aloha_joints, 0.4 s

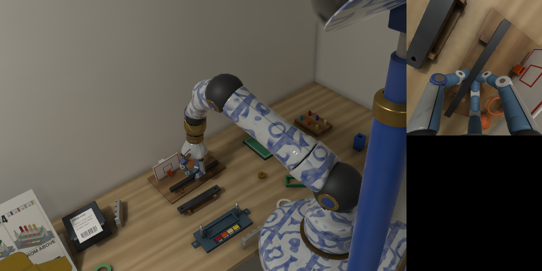R joints -3 56 -20 84 40 47 -26, 602 -43 37, 5 21 -98, 98 -21 1, 8, tips 0 -18 147, 6 6 144, -6 6 144. Torso joints 575. Base. Camera -156 571 1002, 57 -52 -63, -75 -64 -15
[-0.047, 0.983, -0.343, 1.468, 0.704, 0.827, -0.453, 0.05, 0.000, -0.018, 0.147, 0.006, 0.006, 0.144, -0.006, 0.006, 0.144, 0.575, 0.000, 0.000, 0.000]

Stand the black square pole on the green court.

[-0.125, 0.920, -0.456, 1.454, 0.594, 0.914, -0.338, 0.00, 0.000, -0.001, 0.138, -0.003, -0.008, 0.136, 0.002, -0.006, 0.137, 0.575, 0.000, 0.000, 0.000]
